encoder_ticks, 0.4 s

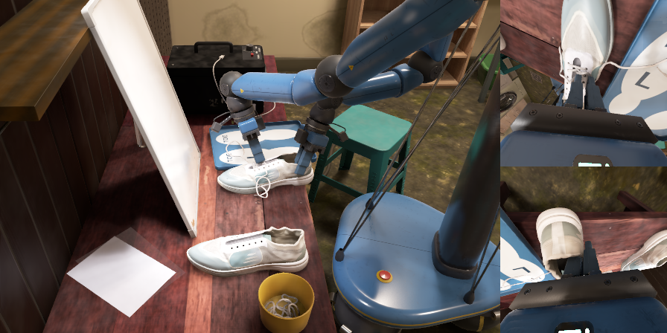R joints -39 -5 95 10 -64 2, 383 72 57, 24 39 -89, -58 79 19, 9. L joints -19 36 41 -2 -102 -135, 502 74 77, -40 17 -90, 36 -88 -33, 10. Torso joints 497. Base. Camera 239 1090 825, 22 -77 -60, -96 -28 1
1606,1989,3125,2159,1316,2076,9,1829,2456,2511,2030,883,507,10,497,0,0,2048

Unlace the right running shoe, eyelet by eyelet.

1605,1991,3117,2155,1321,2077,0,1834,2479,2457,2026,919,503,10,496,0,0,2048
